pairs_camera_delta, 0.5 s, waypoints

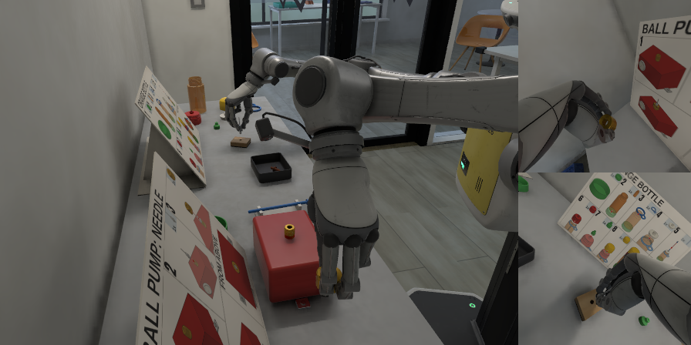R -66 -162 1278, 2 88 48, -94 19 -30, 3, tips 17 39 134, 26 59 135, 6 58 135, -11 45 61. L 89 129 467, 3 88 48, -9 -48 87, 24, tips 15 -29 134, 26 -69 135, 7 -69 135, -11 -46 60. Base. Camera 546, -3 -88 -48

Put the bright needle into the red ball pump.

R: position x=+19 y=+7 z=-113 rotation rx=-0.2 ry=-8.6 rz=-4.7 grip=-3 thumb thumb_x=-1 thumb_y=+8 thumb_z=-2 index index_x=-1 index_y=-5 index_z=-2 middle middle_x=+0 middle_y=-3 middle_z=-1 ring ring_x=+0 ring_y=+2 ring_z=+0 | L: position x=+0 y=+0 z=+0 rotation rx=+0.1 ry=+0.0 rz=+0.0 grip=-15 thumb thumb_x=+1 thumb_y=-13 thumb_z=-4 index index_x=-2 index_y=+8 index_z=-2 middle middle_x=+0 middle_y=+4 middle_z=-1 ring ring_x=+0 ring_y=+1 ring_z=+1
